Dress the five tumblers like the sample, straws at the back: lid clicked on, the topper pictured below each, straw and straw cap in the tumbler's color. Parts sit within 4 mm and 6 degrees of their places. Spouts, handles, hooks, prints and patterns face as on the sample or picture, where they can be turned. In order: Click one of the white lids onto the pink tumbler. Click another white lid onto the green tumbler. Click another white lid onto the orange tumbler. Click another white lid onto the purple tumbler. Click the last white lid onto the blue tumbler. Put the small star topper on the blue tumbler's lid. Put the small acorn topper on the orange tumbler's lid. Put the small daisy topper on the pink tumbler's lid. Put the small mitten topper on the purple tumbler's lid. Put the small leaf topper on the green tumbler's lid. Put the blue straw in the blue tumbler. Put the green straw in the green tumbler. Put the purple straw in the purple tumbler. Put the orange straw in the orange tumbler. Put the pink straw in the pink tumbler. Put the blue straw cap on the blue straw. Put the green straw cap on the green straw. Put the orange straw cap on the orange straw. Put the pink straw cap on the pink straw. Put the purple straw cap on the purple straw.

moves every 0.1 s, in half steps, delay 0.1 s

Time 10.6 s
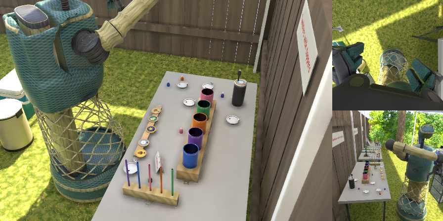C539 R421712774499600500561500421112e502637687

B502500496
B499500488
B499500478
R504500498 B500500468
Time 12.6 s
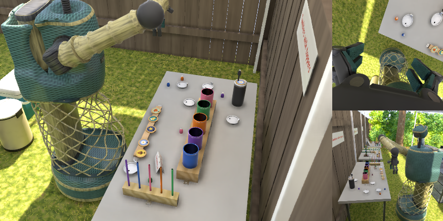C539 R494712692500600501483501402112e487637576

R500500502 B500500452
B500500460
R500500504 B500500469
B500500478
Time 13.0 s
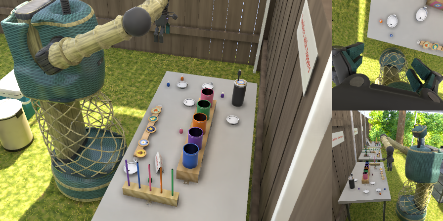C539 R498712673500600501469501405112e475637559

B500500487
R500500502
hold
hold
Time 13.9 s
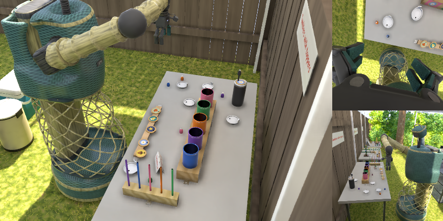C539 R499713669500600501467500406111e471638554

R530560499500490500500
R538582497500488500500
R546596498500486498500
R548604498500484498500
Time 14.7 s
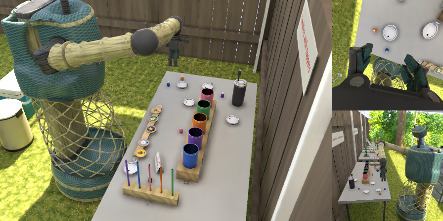C539 R516749668499600500486500401082e482661558

R542596497500484498500
R536584499500488498500
R526564499500490498500
R514540498
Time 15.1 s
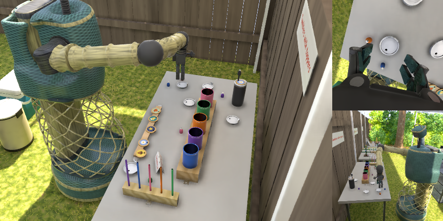C539 R526771668499600500497500400082e487675561

R508524498500496498500
R502510500
hold
hold
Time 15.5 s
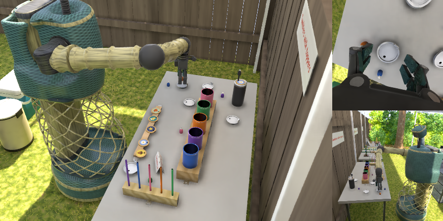C539 R528777668500600500500500400082e488680562

hold
R500500500
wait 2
R500508500
R502518498
R502528498
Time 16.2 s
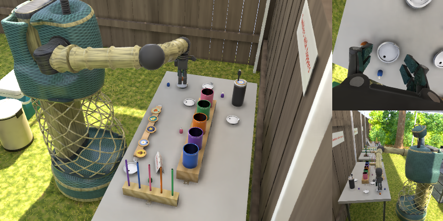C539 R528778668500600500500500400082e488680562

R502534498
R502530498
R500520500
R500508500
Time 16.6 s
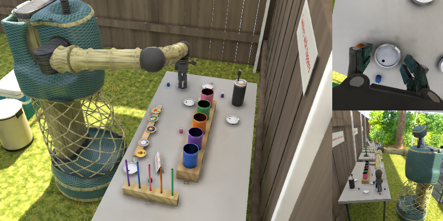C539 R528784667500600500500500400082e488684563

hold
hold
R500498500500500500476
hold
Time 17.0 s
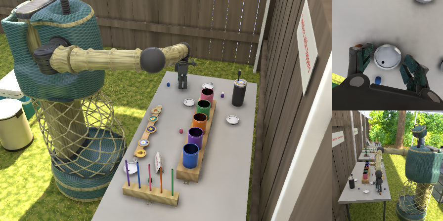C539 R528786667500600500500500400082e489684563

hold
hold
hold
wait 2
R500500500500500500490
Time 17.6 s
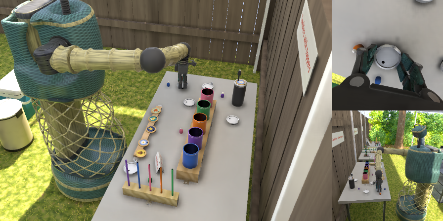C539 R528785667500600500500500400065e489684563

hold
hold
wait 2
R500492500
R500482500500504500500
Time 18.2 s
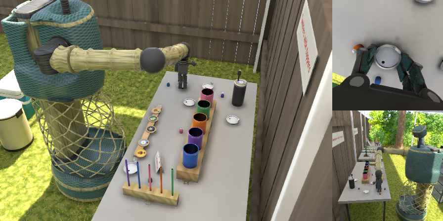C539 R528785667500600500500500400065e489684563

R502470494500512500500
R504460488500524500500
R509452476500540500500
R515448464500552500500
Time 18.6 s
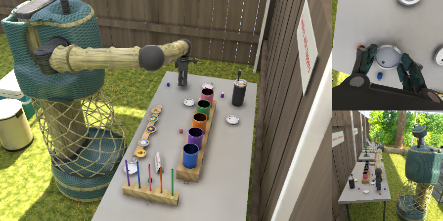C539 R529778665500600500487500401065e488680561

R520448451500564500500
R522452443500574500500
R524454439500578500500
R526456439500578500500
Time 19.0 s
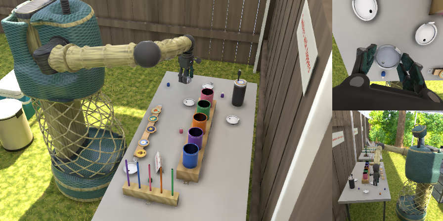C539 R534767654500600500439500420065e484671553

R526458437500578500500
R526458437500578500500
R526456437500580500500
R526456437500578500500
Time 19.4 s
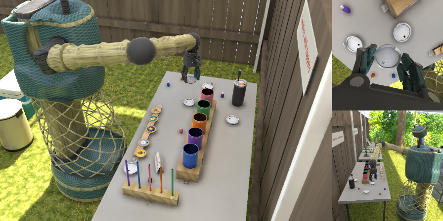C539 R539758640500600500405500469065e478663545

R526456437500578500500
R528458437498578500500
R526460437498580500500
R526460435500578500500
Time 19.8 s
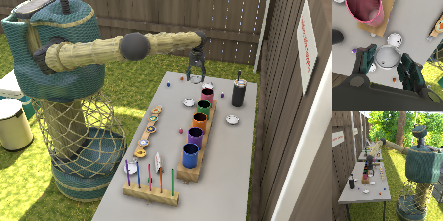C539 R545748626500600500404500529065e473655539

R528464433500578498500
R528468433500578498500
R528476435500576500500
R524482443500572500500
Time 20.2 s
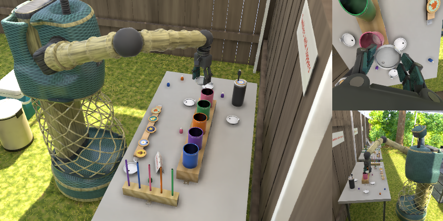C539 R552741611500600500437500578065e467648534

R520490451498564500500
R515496464498550500500
R509502480500534500500
R504504490500520500500
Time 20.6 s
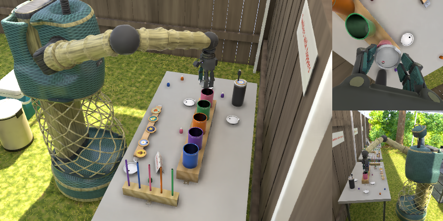C539 R555739601500600500477500597065e464645533

R502504494498510500500
hold
hold
hold
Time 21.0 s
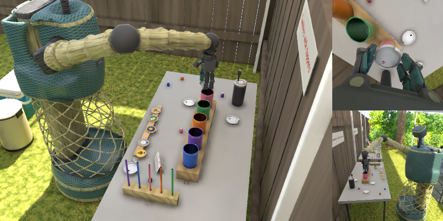C539 R556740600500600499483501599065e464644533

hold
R502508502
R506516502e504504504
R508528500e508510504
R510536500e512518504
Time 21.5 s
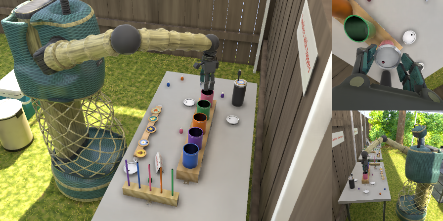C539 R557742601500600499483501599065e465645534

R508534500502500498500e510518502
R506526500
R500520500500500500500
R500518502
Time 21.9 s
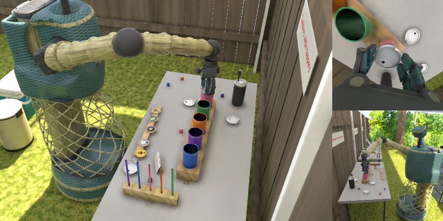C539 R558749600500600500483500599065e467648535

R500516502
R500514500
hold
hold
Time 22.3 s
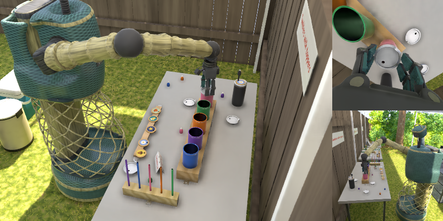C539 R558750600500600500483500599065e468649535

hold
R500508502
R500502502500500500517
hold
hold
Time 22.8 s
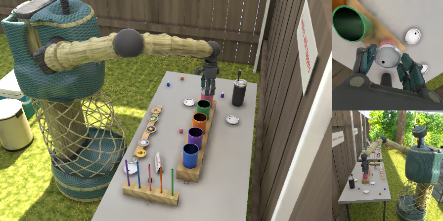C539 R558750600500600500483500599070e468649535

hold
hold
hold
R500488500
R500478502
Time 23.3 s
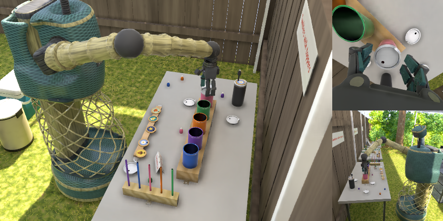C539 R558751601500600500483500599082e468649535

R500466510500496500500
R501460520500492500500
R507462544498484500500
R512470568498476500500
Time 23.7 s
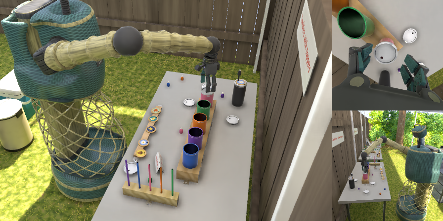C539 R558744603500600500480500598082e467647536

R515494595500470500500
R516520611500466500500
R516542615500464500500
R516558609500466500500
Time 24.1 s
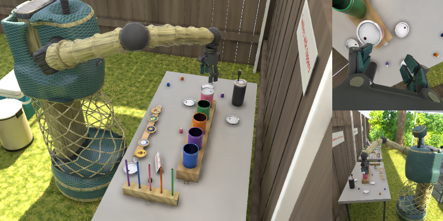C539 R561742622500600500459500591082e474649548

R515574603500472500500
R515584597500480498500
R513590590502488498500
R511590582502494498500
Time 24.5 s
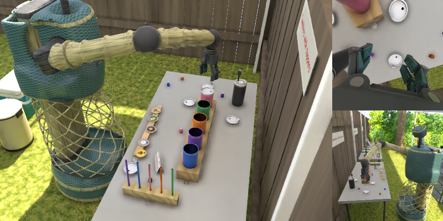C539 R565757645500600499441500580082e484661565

R510580566
R508564550e516540551
R505542530
R501526516
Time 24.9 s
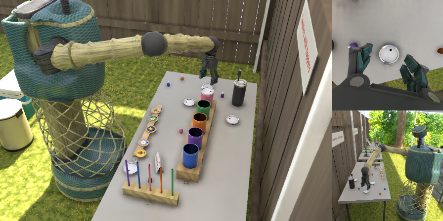C539 R567774660500600500438500579082e490673579

R502510504
R500502500500500500500
hold
hold
